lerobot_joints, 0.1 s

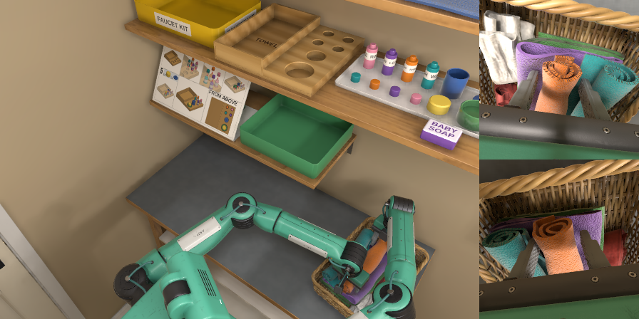R joints 103 24 -114 49 -64 92 -151, 758 -273 67, -16 2 -99, -14 -99 0, 57. L joints 102 -15 -97 67 -84 82 74, 557 -244 73, 15 -3 -99, 14 99 -1, 57. Torso joints 491. Base. Camera -167 -389 1362, 54 45 -71, 61 -79 -4
{"right_j1.pos": 103.0, "right_j2.pos": 23.5, "right_j3.pos": -114.1, "right_j4.pos": 48.7, "right_j5.pos": -64.3, "right_j6.pos": 92.4, "right_j7.pos": -150.8, "right_grip.pos": 52, "left_j1.pos": 102.0, "left_j2.pos": -15.1, "left_j3.pos": -97.1, "left_j4.pos": 67.1, "left_j5.pos": -83.9, "left_j6.pos": 82.0, "left_j7.pos": 74.0, "left_grip.pos": 52, "t1.pos": 490.6, "forward.pos": 0.0, "left.pos": 0.0, "turn_left.pos": 0.0}

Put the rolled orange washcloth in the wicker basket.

{"right_j1.pos": 103.4, "right_j2.pos": 23.5, "right_j3.pos": -114.0, "right_j4.pos": 48.6, "right_j5.pos": -64.2, "right_j6.pos": 92.8, "right_j7.pos": -150.8, "right_grip.pos": 52, "left_j1.pos": 102.4, "left_j2.pos": -15.1, "left_j3.pos": -96.8, "left_j4.pos": 67.1, "left_j5.pos": -83.6, "left_j6.pos": 82.3, "left_j7.pos": 73.9, "left_grip.pos": 52, "t1.pos": 490.8, "forward.pos": 0.0, "left.pos": -0.1, "turn_left.pos": 0.0}
